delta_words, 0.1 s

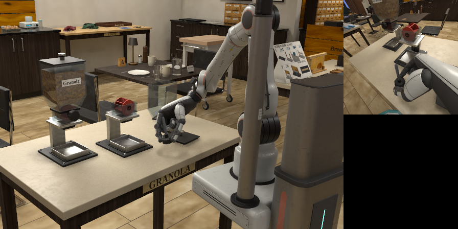R 0 575 1442, -13 76 -63, -90 18 40, 17, tips 23 42 176, 22 97 178, 9 64 89, -14 61 79, -31 59 72. Camera 1506, 1 31 95, 100 -3 0

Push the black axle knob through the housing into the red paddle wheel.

R left 10 up 23 near 1 cw 6 tipright 10 close 15t502530490i504471491m500500501r500500500l501500500
